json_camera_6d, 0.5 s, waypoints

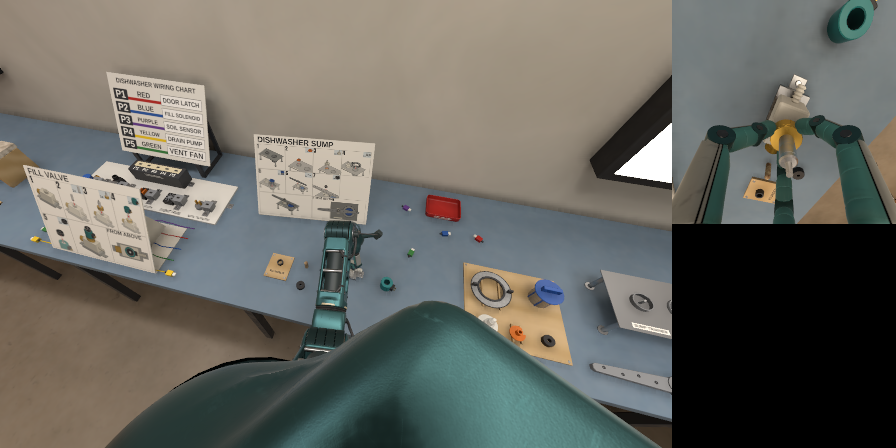R 31 114 881, -1 61 79, -36 73 -58, 30, tips 0 -19 151, 21 12 151, -23 13 151. Base. Head -49 54. Camera 1678, 0 -58 -81
{"arm": {"position": [0.031, 0.114, 0.881], "rotation": [0.934, 0.291, -0.210, -0.358, 0.733, -0.578], "gripper": 0.030, "thumb": [0.000, -0.019, 0.151], "index": [0.021, 0.012, 0.151], "middle": [-0.023, 0.013, 0.151]}, "base": [0.000, 0.000, 0.000], "head": [-0.849, 0.951]}

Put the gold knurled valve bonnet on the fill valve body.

{"arm": {"position": [0.033, 0.117, 0.881], "rotation": [0.548, 0.683, -0.483, -0.835, 0.419, -0.356], "gripper": 0.015, "thumb": [0.000, 0.007, 0.136], "index": [-0.017, -0.005, 0.124], "middle": [0.015, -0.007, 0.124]}, "base": [0.000, 0.000, 0.000], "head": [-0.848, 0.951]}
